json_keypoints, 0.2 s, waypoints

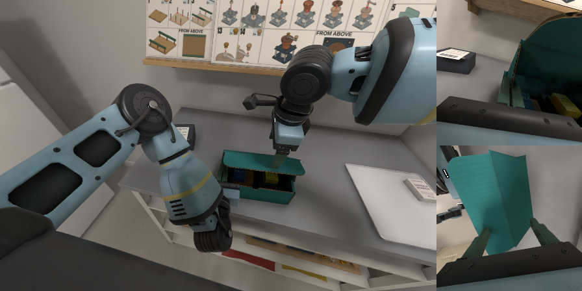R 494 -57 219, 18 0 -98, 98 7 18, 86. L 490 80 102, 99 10 -4, 10 -100 2, 2. Base. Head 14 44. Camera 170 20 514, 70 17 -69, 24 -97 0
{"right": {"points": [472.4, -57.2, 337.0, 442.3, -60.4, 209.4, 545.9, -53.0, 228.5]}, "left": {"points": [370.3, 67.9, 107.0, 490.7, 68.5, 101.7, 488.5, 90.7, 101.4]}, "base": [0.0, 0.0, 0.000], "head": [0.242, 0.761]}

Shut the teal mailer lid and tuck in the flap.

{"right": {"points": [473.4, -56.8, 312.0, 443.4, -60.0, 184.5, 546.7, -52.8, 203.5]}, "left": {"points": [370.6, 67.8, 108.7, 490.8, 69.3, 102.2, 488.9, 89.2, 101.8]}, "base": [0.0, -0.1, 0.000], "head": [0.239, 0.761]}
